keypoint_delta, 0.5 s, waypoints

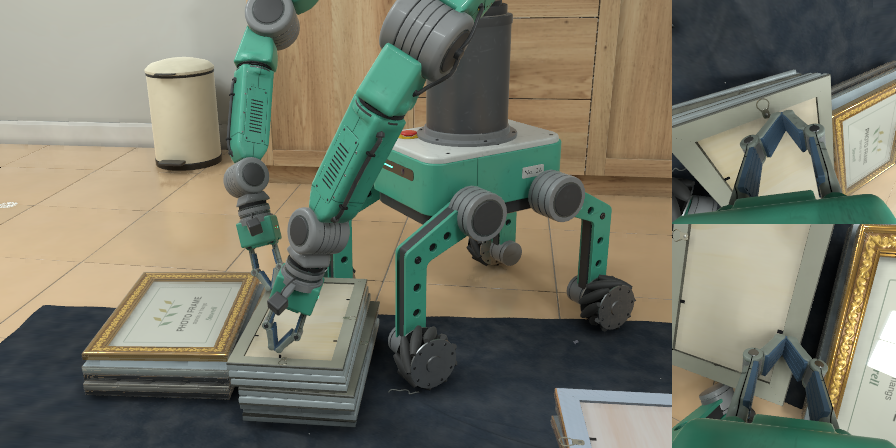R -146 632 1350, 21 91 -36, -96 26 10, 0. L -118 622 1101, -35 93 6, -92 -36 14, 0. Base. Camera 774, -1 35 94, 100 3 0

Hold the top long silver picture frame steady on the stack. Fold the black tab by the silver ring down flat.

R501507502500500499500500499 L501509506500500500500500500 B500500500
